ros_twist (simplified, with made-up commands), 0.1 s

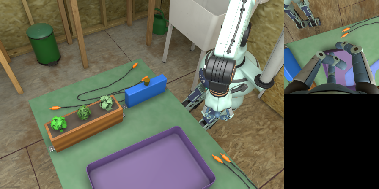R 295 325 1026, -27 4 -96, 61 78 -14, 31, tips 0 28 102, 19 10 147, -19 10 147. Base. Camera 788 649 1723, -30 -57 -77, -91 42 4

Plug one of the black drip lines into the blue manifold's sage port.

twist: {linear: {x: -0.050, y: 0.139, z: -0.108}, angular: {x: -0.62, y: -0.03, z: 0.97}}
gripper: {position: 0.031}
thumb: {thumb_x: 0.000, thumb_y: 0.000, thumb_z: 0.000}
index: {index_x: 0.000, index_y: 0.000, index_z: 0.000}
middle: {middle_x: 0.000, middle_y: 0.000, middle_z: 0.000}
cmd_vel: {linear: {x: 0.000, y: 0.000}, angular: {z: 0.00}}
